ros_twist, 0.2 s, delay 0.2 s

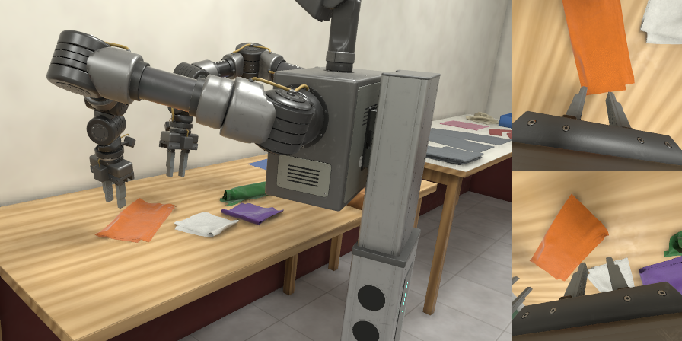R 534 -47 925, -1 16 -99, -27 -95 -15, 35. L 551 191 902, 8 -20 -98, -99 10 -10, 36. Base. Camera -280 1061 1346, 42 -86 -28, -89 -46 7

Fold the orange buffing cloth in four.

right_twist: {linear: {x: -0.015, y: 0.012, z: -0.011}, angular: {x: 0.09, y: 0.19, z: -1.43}}
right_gripper: {position: 0.035}
left_twist: {linear: {x: 0.053, y: -0.001, z: 0.012}, angular: {x: 0.02, y: 0.12, z: -0.31}}
left_gripper: {position: 0.036}
cmd_vel: {linear: {x: 0.000, y: 0.000}, angular: {z: 0.00}}
